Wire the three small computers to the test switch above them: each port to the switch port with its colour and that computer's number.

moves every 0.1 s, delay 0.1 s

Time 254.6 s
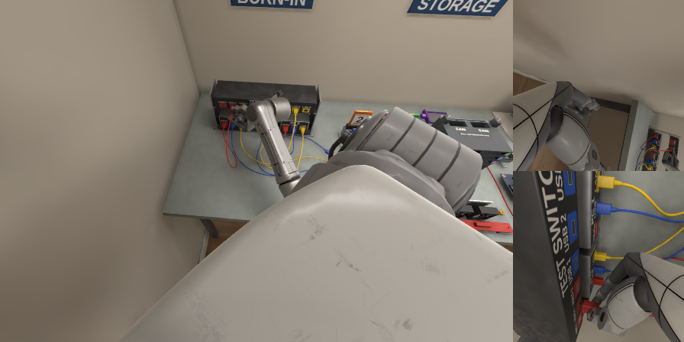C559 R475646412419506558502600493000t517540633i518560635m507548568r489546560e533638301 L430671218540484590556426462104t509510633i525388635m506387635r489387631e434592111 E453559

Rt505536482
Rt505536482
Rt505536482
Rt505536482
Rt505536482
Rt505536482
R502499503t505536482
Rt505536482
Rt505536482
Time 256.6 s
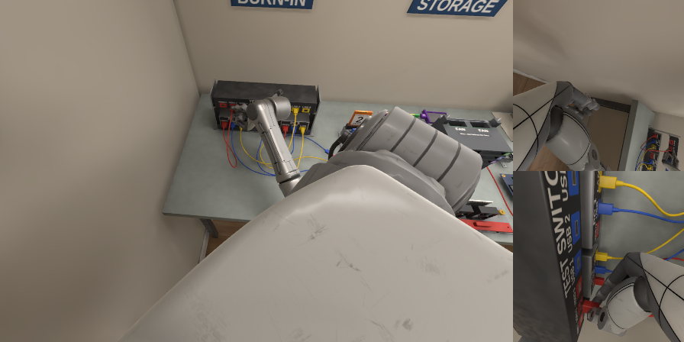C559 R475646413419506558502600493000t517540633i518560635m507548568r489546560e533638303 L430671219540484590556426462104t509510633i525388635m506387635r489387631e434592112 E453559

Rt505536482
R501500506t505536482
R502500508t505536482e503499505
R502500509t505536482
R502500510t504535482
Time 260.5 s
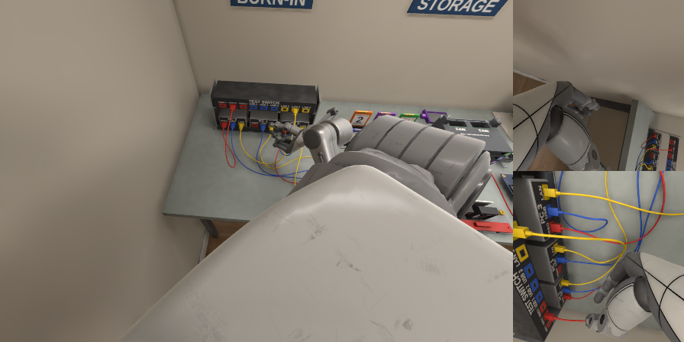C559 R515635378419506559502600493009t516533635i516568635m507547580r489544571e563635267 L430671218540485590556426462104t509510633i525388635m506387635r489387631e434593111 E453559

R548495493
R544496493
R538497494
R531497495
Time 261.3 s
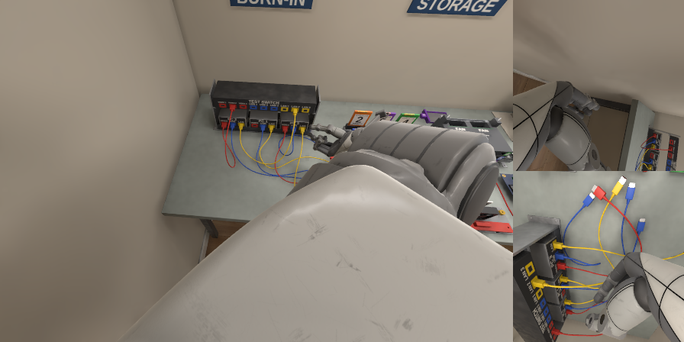C559 R545632372419506559502600493009t516533635i516568635m507547580r489544571e583625259 L430671218540485590556426462104t509510633i525388635m506387635r489387631e433592111 E453559

hold
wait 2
R499501501
hold
hold
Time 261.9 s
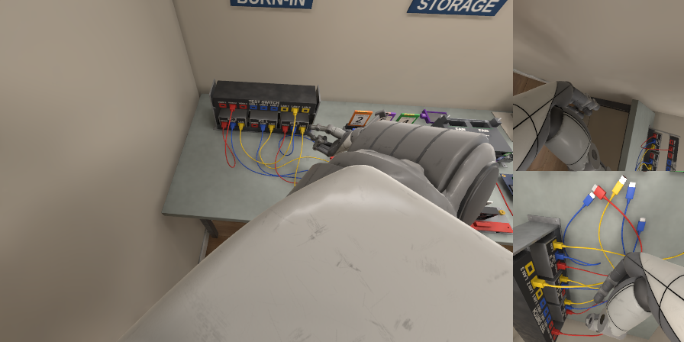C559 R544632373419506559502600493009t516533635i516568635m507547580r489544571e582626259 L430671218540485590556426462104t509510633i525388635m506387635r489387631e434592111 E453559

hold
B499499499
B497495492
B494489482
B490483472
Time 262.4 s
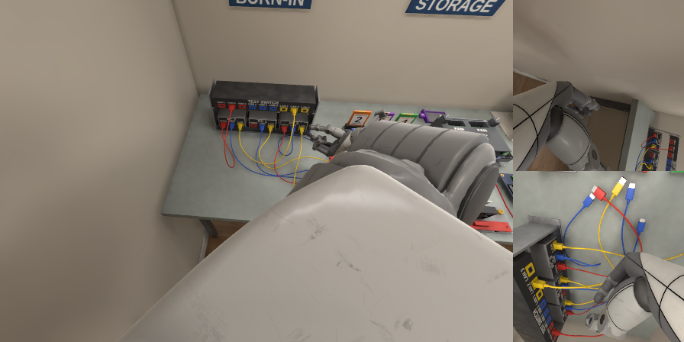C559 R545632373419506559502600493009t516533635i516568635m507547580r489544571e583626259 L430671218540484590556426462104t509510633i525388635m506387635r489387631e435592112 E453559

B487476462
B483471453
B480466445
B477462438
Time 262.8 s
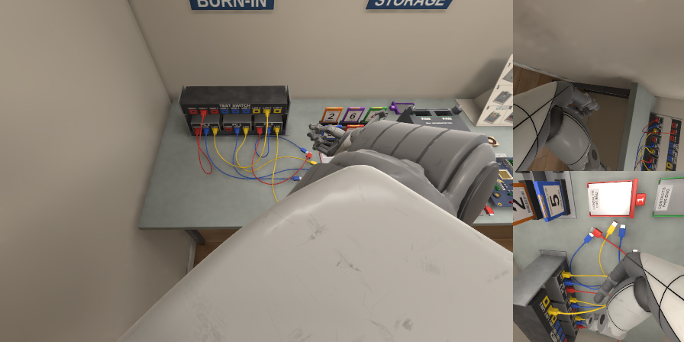C559 R545632373419506559502600493009t516533635i516568635m507547580r489544571e583626259 L430671219540485590556426462104t509510633i525388635m506387635r489387631e435593111 E453559

B474458432
B472456428
B471454424
B471453422
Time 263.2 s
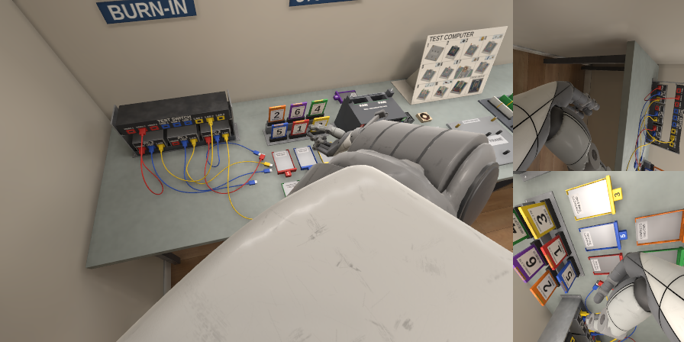C559 R545632372419506559502600493009t516533635i516568635m507547580r489544571e583626259 L430671218540485590556426462104t509510633i525388635m506387635r489387631e434592111 E453559

B470453422
B470454423
B472455425
B474457429
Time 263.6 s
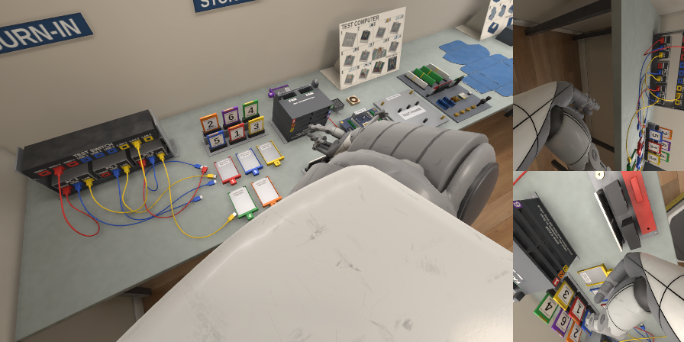C559 R544632372419506559502600493009t516533635i516568635m507547580r489544571e583625258 L430670218540485590556426462104t509510633i525388635m506387635r489387631e434592111 E453559

R499499499 B475460434
B478464441
B481469448
B484474457
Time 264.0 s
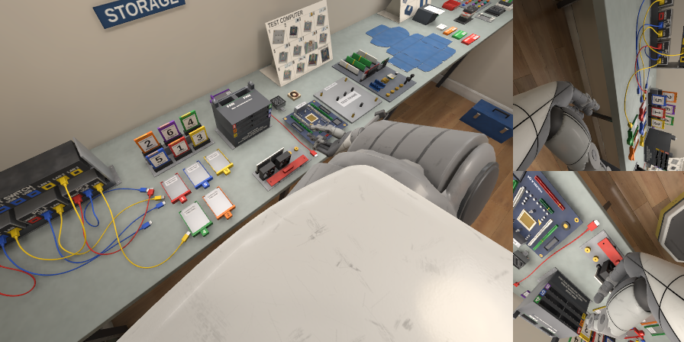C559 R544632372419506558502600493009t516533635i516568635m507547580r489544571e582625258 L430670218540485590556426462104t509510633i525388635m506387635r489387631e433593111 E453559

B488479466
B492485476
B495491486
B498496495
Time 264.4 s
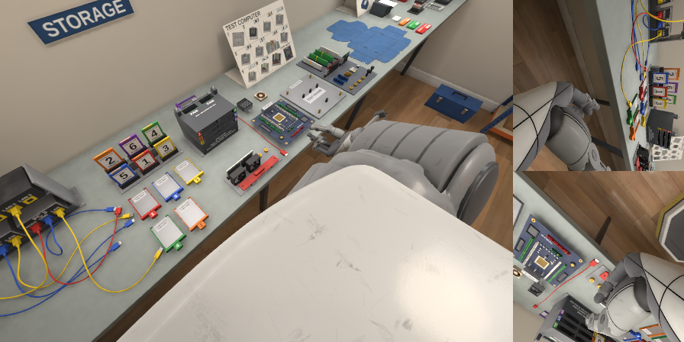C559 R544632372419506558502600493009t516533635i516568635m507547580r489544571e581626259 L429670218540485590556426462104t509510633i525388635m506387635r489387631e433593111 E453559

B500494500
B501487501
B501479500
B500471500
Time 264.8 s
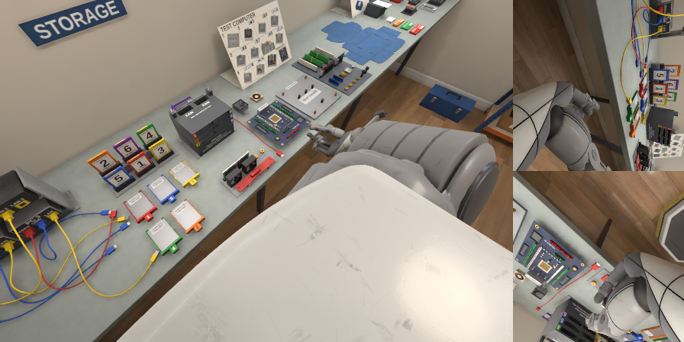C559 R545632373419506559502600493009t516533635i516568635m507547580r489544571e584626260 L430671219540484590556426462104t509510633i525388635m506387635r489387631e435593113 E453559

B500464500
B500457500
B501452500
B501446500
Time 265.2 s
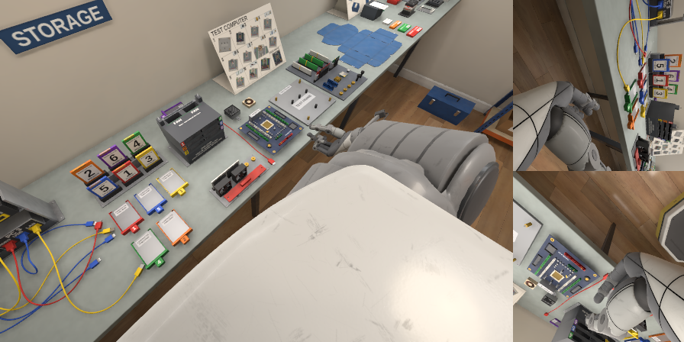C559 R545632373419506559502600493009t516533635i516568635m507547580r489544571e583626259 L430671219540484590556426462104t509510633i525388635m506387635r489387631e434593112 E453559

B500442500
B500437500
B501434500
B501432500
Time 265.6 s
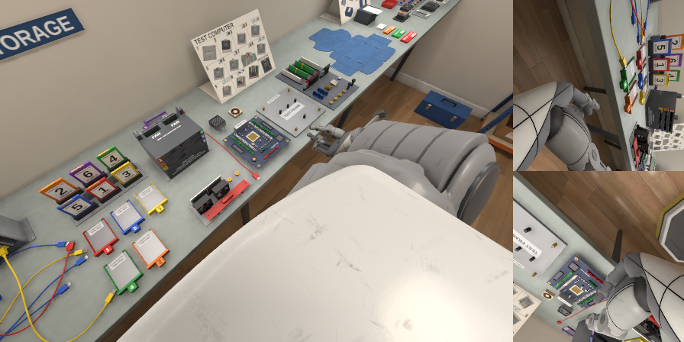C559 R545632373419506559502600493009t516533635i516568635m507547580r489544571e583626259 L430671219540484590556426462104t509510633i525388635m506387635r489387631e434593112 E453559

B501431501
B501430501
B500430500
B500431500
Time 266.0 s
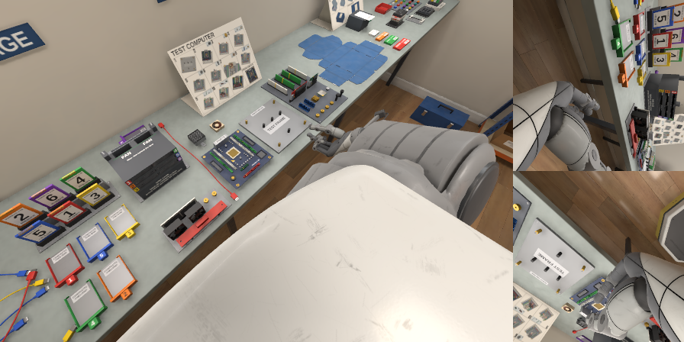C559 R544632373419506559502600493009t516533635i516568635m507547580r489544571e583626259 L430671218540485590556426462104t509510633i525388635m506387635r489387631e434593111 E453559

B501433500
B501437500
B500441500
B500445500
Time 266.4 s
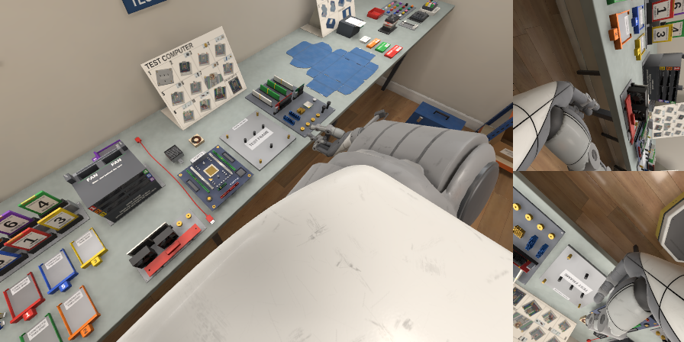C559 R544632372419506559502600493009t516533635i516568635m507547580r489544571e582626258 L430670218540485590556426462104t509510633i525388635m506387635r489387631e433592111 E453559

B501450500
B501456500
B500462500
B500469500
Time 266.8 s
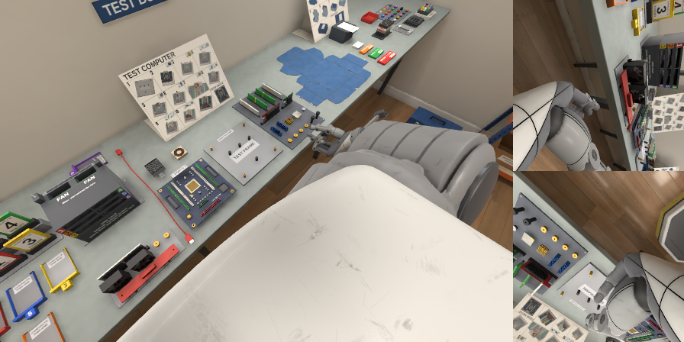C559 R544632372419506559502600493009t516533635i516568635m507547580r489544571e582626258 L430670218540485590556426462104t509510633i525388635m506387635r489387631e433592111 E453559

B500477500
B500485500
B500492500
hold
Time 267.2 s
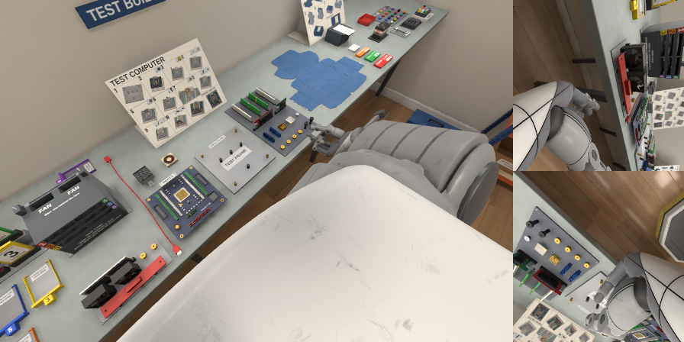C559 R544632372419506558502600493009t516533635i516568635m507547580r489544571e582625258 L429670218540485590556426462104t509510633i525388635m506387635r489387631e433592110 E453559

hold
hold
hold
hold
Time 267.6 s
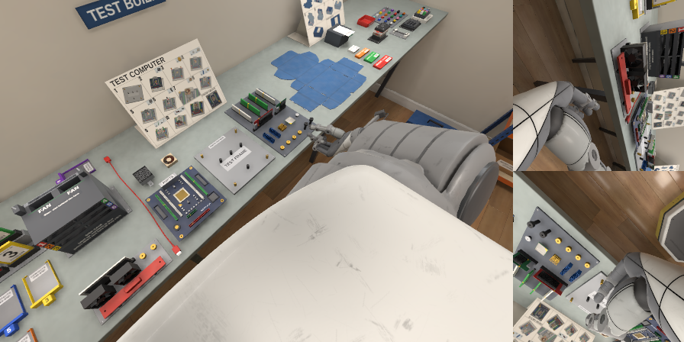C559 R545632373419506559502600493009t516533635i516568635m507547580r489544571e583626259 L430671219540484590556426462104t509510633i525388635m506387635r489387631e434592112 E453559

E502500
E517499
E544498
E578496
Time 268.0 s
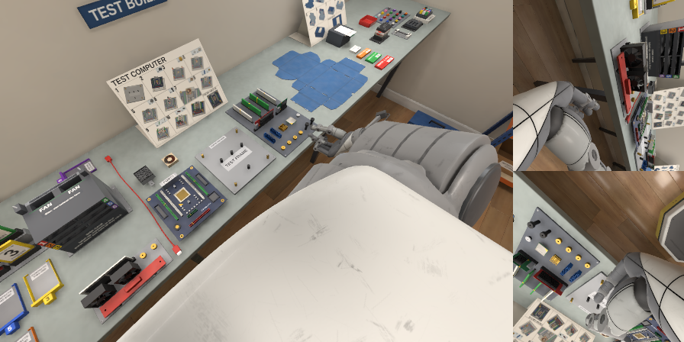C559 R547632372420506560502600493009t516533635i516568635m507547580r489544571e583626257 L430671220542485589555426461104t509510633i525388635m506387635r489387631e431592112 E454559

E608494
E632493
E644493
E645493
